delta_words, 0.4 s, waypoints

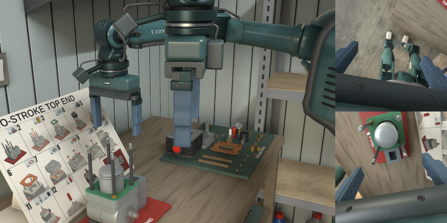R -119 268 766, 0 100 1, -86 0 51, 103. L 28 157 465, 0 100 0, 17 0 99, 110. Base. Camera 516, 0 29 96, 100 0 0

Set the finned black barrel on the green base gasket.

R right 67 down 40 away 142 ccw 1 open 3 L right 0 tipaway 0 B500500500
